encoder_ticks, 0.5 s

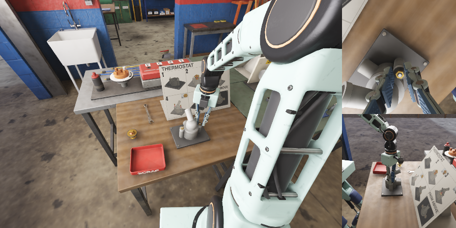R joints 15 17 14 113 -6 52 25, 454 -21 957, -1 -1 -100, -39 -92 1, 21. Torso joints 320. Base. Camera 1 133 1459, 71 -1 -71, -2 -100 0
2218,2237,2209,3332,1984,2634,2334,21,320,0,0,2048

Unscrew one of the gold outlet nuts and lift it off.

2134,2224,2102,3346,2028,2627,3043,21,320,0,0,2048
